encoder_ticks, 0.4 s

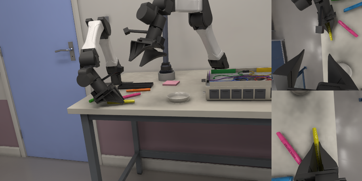R joints 5 33 97 48 57 88, 440 -138 18, -3 54 -84, 99 11 4, 14. L joints 36 33 55 64 87 104, 459 -51 190, 35 -32 -88, -84 31 -45, 75. Camera 1396 209 332, -93 -27 -26, -25 96 -10
2104,2426,3157,2594,2700,3053,14,2456,2421,2668,2780,3038,3229,75

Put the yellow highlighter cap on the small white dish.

2103,2391,3070,2699,2638,3125,4,2456,2421,2668,2780,3038,3229,75
